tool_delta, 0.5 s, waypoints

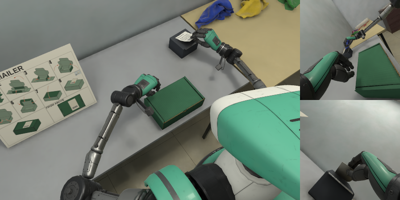R 244 857 901, -71 42 56, -41 -90 15, 0, tips 16 43 123, 20 55 125, 4 52 125, -12 48 121, -28 51 109. L 40 838 562, 25 91 32, -57 41 -72, 4, tips 15 -37 124, 21 -57 126, 4 -57 125, -12 -58 122, -28 -60 109. Base. Camera 1777, 2 85 52, 100 -2 0

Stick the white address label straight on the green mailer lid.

R492546494500500500500t500504499i500494498m500496498r500501500l500500500 L500501500500500500501t500500500i500500499m500500501r500500500l500500500 B500500500
